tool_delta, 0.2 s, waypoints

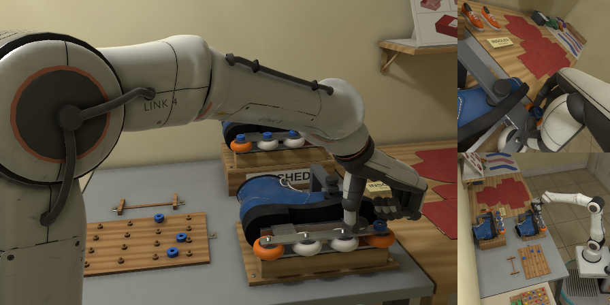R 257 424 625, 1 100 0, 91 -1 40, 13, tips 25 42 154, 24 93 157, 9 61 105, -14 58 93, -30 56 84. Base. Camera 516, -2 38 93, 100 5 0

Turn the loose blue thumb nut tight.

R481501500501500502498t500500500i500498499m500500500r500500499l500500500 B500501500
